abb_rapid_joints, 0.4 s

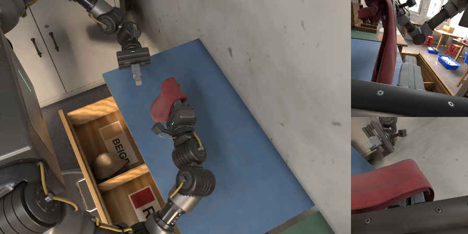R joints 27 17 -15 110 -62 2 153, 506 -11 1047, 21 98 0, 27 -5 96, 6. L joints 68 50 -105 99 5 52 -122, 442 119 975, -21 -98 1, -98 21 -1, 0. Torso joints 752. Base. Camera 242 -523 1926, 23 43 -87, 91 -42 4
T_ROB_R: MoveAbsJ [26.5,16.7,-15.2,109.8,-61.9,1.7,152.8], vmax, fine, tool0;
T_ROB_R: g_MoveTo 6.0;
T_ROB_L: MoveAbsJ [67.5,49.9,-105.5,99.1,5.2,52.0,-121.8], vmax, fine, tool0;
T_ROB_L: g_MoveTo 0.0;
Set_torso [752.0];
Set_base [0.0,0.0,0.0];

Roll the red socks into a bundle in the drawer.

T_ROB_R: MoveAbsJ [26.9,16.5,-14.8,109.7,-62.7,1.9,158.7], vmax, fine, tool0;
T_ROB_R: g_MoveTo 4.7;
T_ROB_L: g_MoveTo 0.1;
Set_base [-0.1,0.0,0.0];
